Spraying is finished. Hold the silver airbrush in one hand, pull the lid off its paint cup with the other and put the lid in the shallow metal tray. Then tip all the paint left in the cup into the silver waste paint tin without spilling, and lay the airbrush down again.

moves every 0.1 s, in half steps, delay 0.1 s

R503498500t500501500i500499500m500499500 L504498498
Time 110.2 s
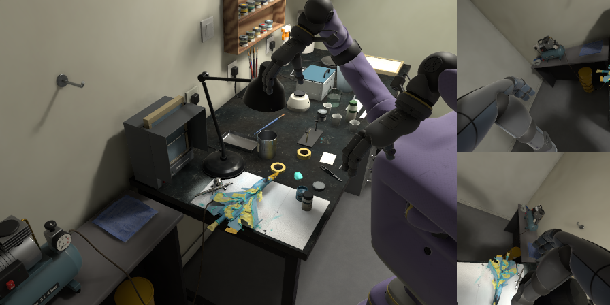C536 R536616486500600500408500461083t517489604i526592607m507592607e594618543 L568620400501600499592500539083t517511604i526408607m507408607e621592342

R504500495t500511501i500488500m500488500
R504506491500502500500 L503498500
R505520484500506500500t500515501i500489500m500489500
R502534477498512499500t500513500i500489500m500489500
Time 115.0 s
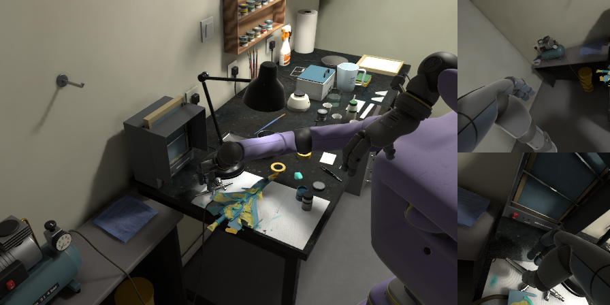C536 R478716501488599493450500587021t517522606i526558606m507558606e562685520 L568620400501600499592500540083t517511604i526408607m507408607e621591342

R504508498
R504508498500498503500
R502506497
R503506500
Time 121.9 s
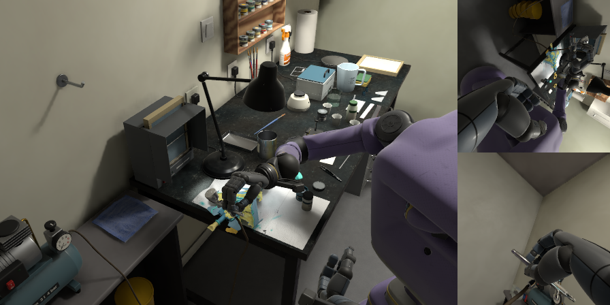C536 R500654405447547429445417486004t517532605i526551606m507551606e555686506 L546641357540472587515408463030t517482605i526437607m507437607e607647310

R571470428494468518500 L492516491530496480500
R572472429493468520500 L490516493530496480500
R572474429493468520500 L492514494529496481500
R575474429493468517500e486500452 L492514494527496480500
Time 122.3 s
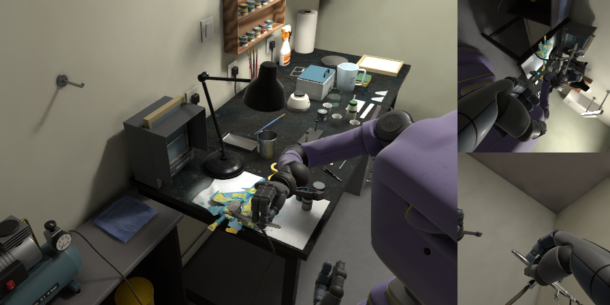C536 R518648387462535415465409478004t517532605i526551606m507551606e552688495 L543644354530445578501419442030t517482605i526437607m507437607e606658312

R577474430493468517500e488498449 L492514494527496480500e498530509
R577476433491470518500e492504444 L492514497527496480500
R577478433491470518500e494506438 L494514498526496482500
R575480436490472517500e495504439 L494512501525496483500
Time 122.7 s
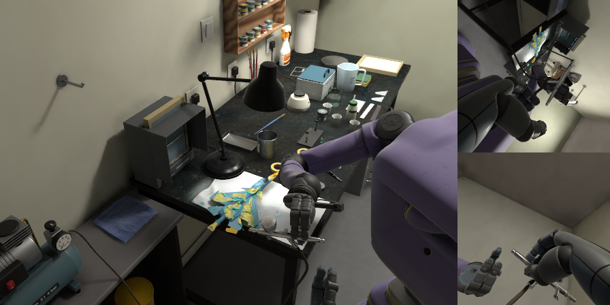C536 R535643371479526406482404477004t517532605i526551606m507551606e550689483 L540647353518426565492433426030t517482605i526437607m507437607e607666313

R567482443491476516500e497500443 L494510501522496487500
R559484454493480512500 L497508500518498489500
R545486466496484509500 L497504500513500490500
R529490477495490506500 L499502502508500493500
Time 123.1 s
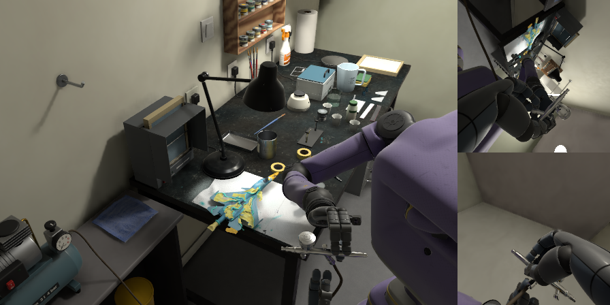C536 R547640360492520402495402481004t517532605i526551606m507551606e549689473 L538649352509417554488445418030t517482605i526437607m507437607e608671314

R520494487498494503500 L500500503505498496500
R511496496
hold
R502496501499500502500
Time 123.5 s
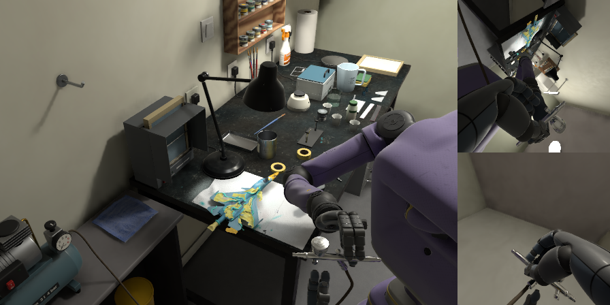C536 R550639358494518402497402482004t517532605i526551606m507551606e550689470 L537650352507415552487447416030t517482605i526437607m507437607e608672314

hold
hold
hold
hold
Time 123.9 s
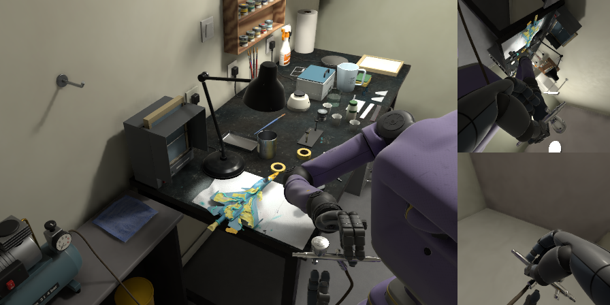C536 R550639358494518402497402482004t517532605i526551606m507551606e550689470 L537650352508415553487447416030t517482605i526437607m507437607e608672314

L505496504
R502498504 L506494505
R502500504 L508494503
hold
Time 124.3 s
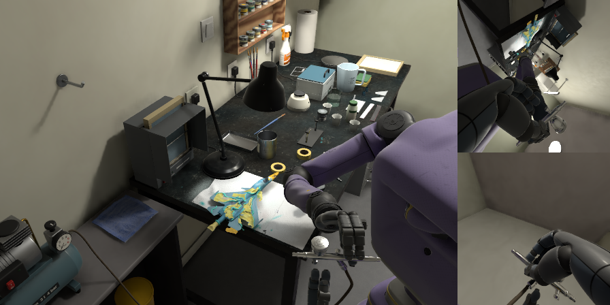C536 R550640358494518402497402482004t517532605i526551606m507551606e550689471 L538649353508415553487447416030t517482605i526437607m507437607e609673313

hold
R502496501
hold
hold
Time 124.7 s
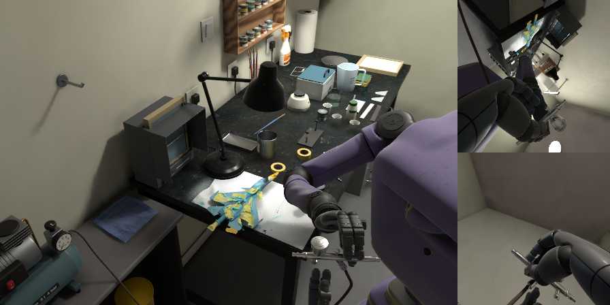C536 R550640358494518402497402482004t517532605i526551606m507551606e550689471 L538649353508415553487447416030t517482605i526437607m507437607e609673313

L506492505501500498500
L510488510
L513480517501498496500
L515474521499498494500
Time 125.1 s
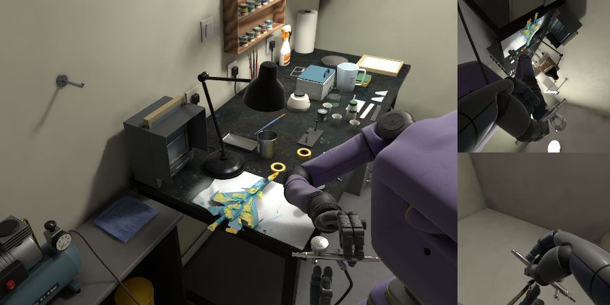C536 R550640358494518402497402482004t517532605i526551606m507551606e550689471 L539647355506415552487448416030t517482605i526437607m507437607e611673311

L513472520501498496500
L507474518
L503482512
L504486508
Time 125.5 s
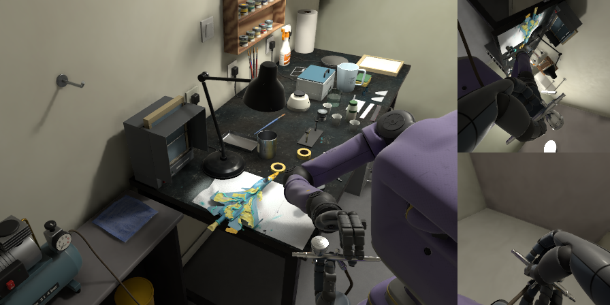C536 R550640358494518402497402482004t517532605i526551606m507551606e550689471 L540643358503414552487448415030t517482605i526437607m507437607e612673309

hold
hold
hold
hold
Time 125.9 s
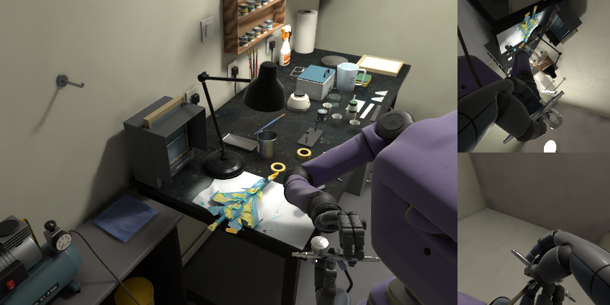C536 R550640358494518402497402482004t517532605i526551606m507551606e550689471 L540642358503414552486448415030t517482605i526437607m507437607e612673309

hold
L502498501
hold
hold
hold
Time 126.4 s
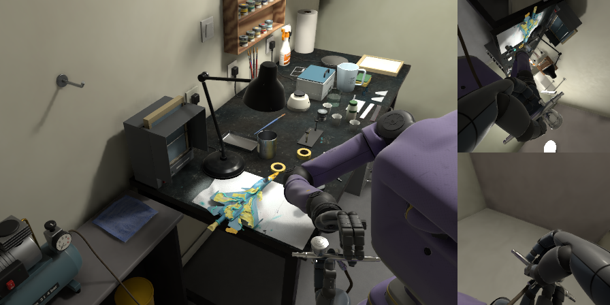C536 R550640358494518402497402482004t517532605i526551606m507551606e550689471 L540642358503414552487448415030t517482605i526437607m507437607e612673309

Lt500495500i500506500m500506500
hold
Li500506500m500506500
Lt500496500i500506500m500506500
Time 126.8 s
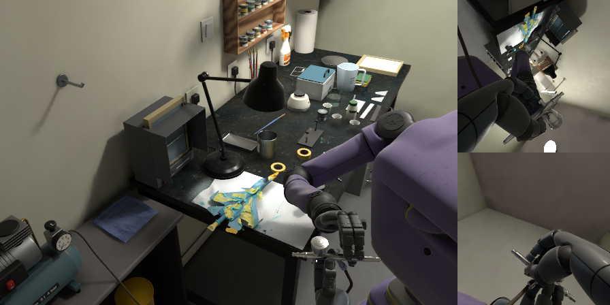C536 R550640358494518402497402482004t517532605i526551606m507551606e550689471 L540642358503414552487448415021t517478605i526442607m507442607e612673309

Lt500497500i500506500m500506500
Lt500497500i500506500m500506500
Lt500496500i500506500m500506500
Lt500496500i500506500m500506500
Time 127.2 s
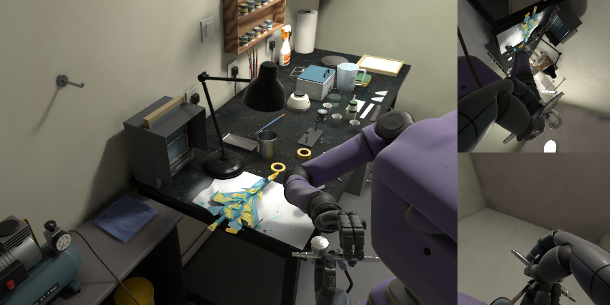C536 R550640358494518402497402482004t517532605i526551606m507551606e550689471 L540642358503414552486448415013t517476606i526448607m507448607e612673309

Lt500496500i500501499m500501499
Lt500499500i500502499m500502499
Lt500495499i500504498m500503499
Lt501492497i500508497m500505498
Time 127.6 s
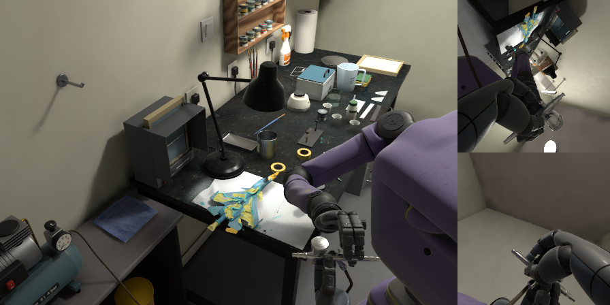C536 R550639358494518402497402482004t517532605i526551606m507551607e550689471 L540642358503414552486448415008t517473606i526450607m507450607e612673309

Lt501490497i500508497m500505498
Lt501491497
Lt501490497i500509496m500506498
hold
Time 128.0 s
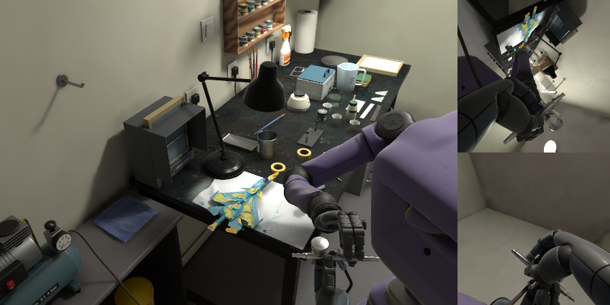C536 R550640358494518402497402482004t517532605i526551606m507551607e550689471 L540642358503415552486448415006t517472605i526451607m507451607e612673309

hold
hold
hold
hold
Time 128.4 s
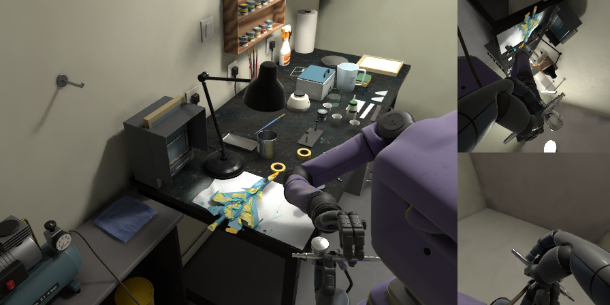C536 R550639358494518402497402482004t517532605i526551607m507551607e550689471 L540642358503415552487448415006t517472605i526451607m507451607e612673309

Lt500495499i500504498m500503499
Lt500499500i500499500m500499500
Lt500502500i500498500m500498500
Lt500504500i500496500m500496500
hold
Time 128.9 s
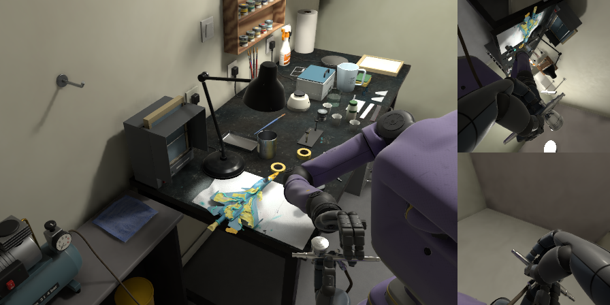C536 R550639358494518402497402482004t517532605i526551607m507551607e550689471 L540642358503414552487448415009t517473606i526449607m507449607e612673309

Lt500502500
Lt500499500
hold
hold
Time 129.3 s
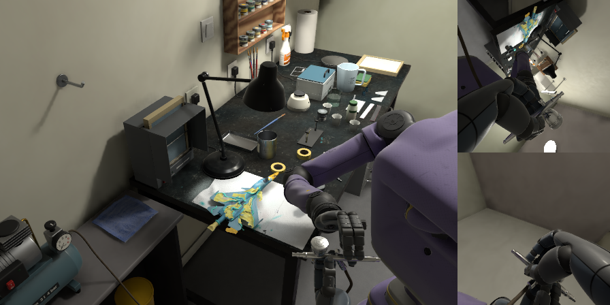C536 R550640358494518402497402482004t517532605i526551606m507551607e550689471 L540642358503414552487448415014t517476606i526447607m507447607e612673309

L503496502i500499500m500499500
L502494504i500498500m500498500
L502494504
hold
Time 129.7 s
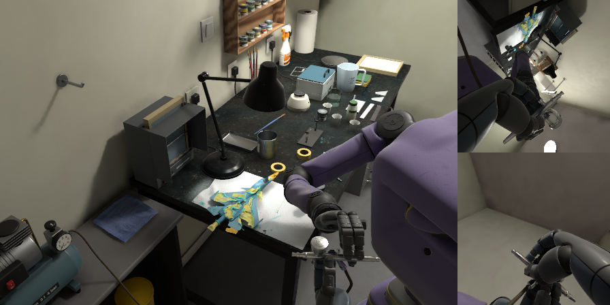C536 R550640358494518402497402482004t517532605i526551606m507551607e550689471 L540642358504414552486448415014t517475606i526445607m507445607e612673309

L503496502
hold
hold
Lt500495500i500506500m500506500
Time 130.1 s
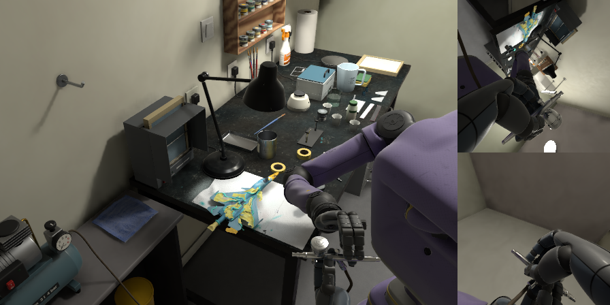C536 R550640358494518402497402482004t517532605i526551606m507551607e550689471 L540641359504414552486448415015t517475606i526445607m507445607e612673309

hold
Lt500495500i500506499m500506499
Lt500499499i500502499m500502499
Lt500495498i500504498
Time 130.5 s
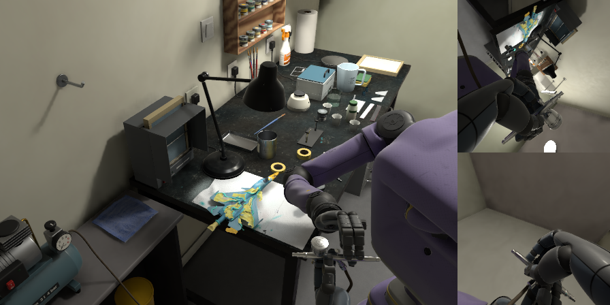C536 R550640358494518402497402482004t517532605i526551606m507551607e550689471 L540641359503414552486448415008t517472606i526449607m507449607e612673309

Lt501491497i500506497m500503498
Lt501489497i500507497m500504498
hold
hold
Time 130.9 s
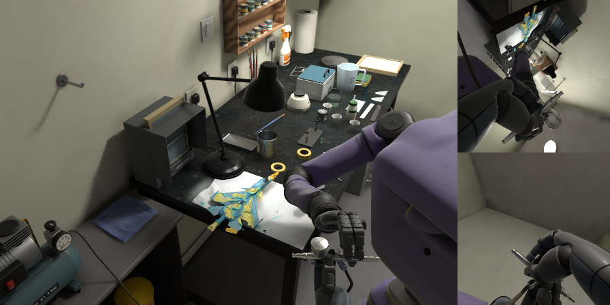C536 R550640358494518402497402482004t518532605i526551606m507551606e550689471 L540641359503414552486448415007t517472605i526449606m507449606e612673309

hold
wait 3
Lt500495499i500503499m500502500
Lt501500500i500499500m500499500
Lt500502500i500498500m500498500
